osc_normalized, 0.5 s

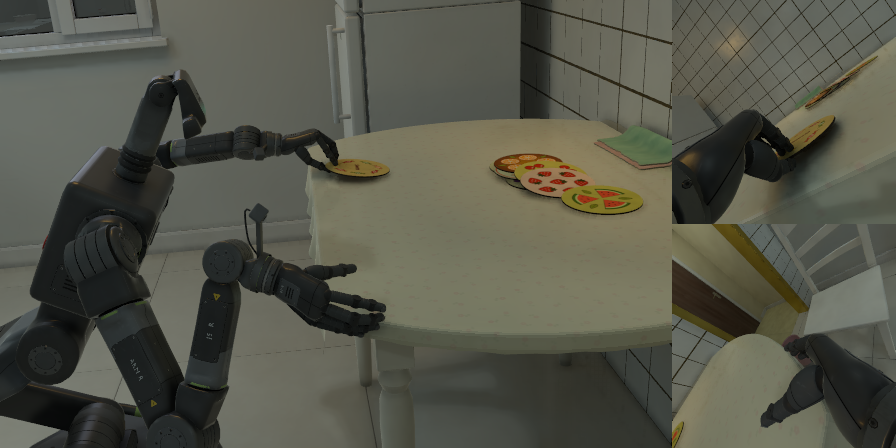R 578 -337 801, 92 32 -24, 27 -93 -23, 96, tips 15 -12 123, 21 106 124, 4 106 125, -13 107 122, -28 104 102. L 572 453 788, 69 1 -73, -73 -1 -69, 8, tips 15 -30 125, 22 -53 126, 5 -54 125, -12 -54 120, -27 -49 109. Camera 503 -1451 1333, 3 94 -35, 100 -6 -8

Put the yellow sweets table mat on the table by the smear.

[0.000, 0.000, 0.000, 0.000, 0.000, 0.000, -1.00, 0.000, 0.000, 0.000, 0.000, 0.000, 0.000, 0.000, 0.000, 0.000, 0.000, 0.000, 0.000, 0.000, 0.000, 0.000, -0.042, -0.002, -0.005, -0.002, -0.007, -0.001, 0.63, -0.004, 0.075, 0.005, 0.004, -0.072, 0.005, 0.000, -0.057, 0.004, 0.000, -0.048, 0.003, 0.000, -0.051, 0.000]
